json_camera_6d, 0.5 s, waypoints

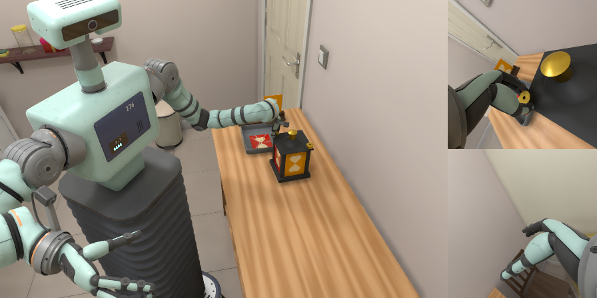R -123 167 483, 91 -6 40, 36 57 -74, 81, tips 13 -10 103, 18 89 104, 3 90 105. L 217 -67 1375, 7 76 64, -35 62 -70, 22, tips 13 -22 104, 20 -56 105, 6 -57 105. Base. Camera 1008, -6 -77 -63
{"right": {"position": [-0.123, 0.167, 0.483], "rotation": [0.186, -0.819, -0.542, 0.361, 0.570, -0.738], "gripper": 0.081, "thumb": [0.013, -0.010, 0.103], "index": [0.018, 0.089, 0.104], "middle": [0.003, 0.090, 0.105]}, "left": {"position": [0.217, -0.067, 1.375], "rotation": [0.933, 0.181, -0.310, -0.353, 0.621, -0.700], "gripper": 0.022, "thumb": [0.013, -0.022, 0.104], "index": [0.020, -0.056, 0.105], "middle": [0.006, -0.057, 0.105]}, "base": [0.000, 0.000, 0.000]}

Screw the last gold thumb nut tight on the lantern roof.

{"right": {"position": [-0.124, 0.165, 0.484], "rotation": [0.185, -0.820, -0.541, 0.360, 0.569, -0.739], "gripper": 0.081, "thumb": [0.013, -0.010, 0.103], "index": [0.018, 0.089, 0.104], "middle": [0.003, 0.090, 0.105]}, "left": {"position": [0.216, -0.066, 1.376], "rotation": [0.180, 0.614, -0.768, -0.982, 0.158, -0.104], "gripper": 0.006, "thumb": [0.014, -0.035, 0.101], "index": [0.019, -0.051, 0.104], "middle": [0.005, -0.051, 0.104]}, "base": [0.000, 0.000, 0.000]}
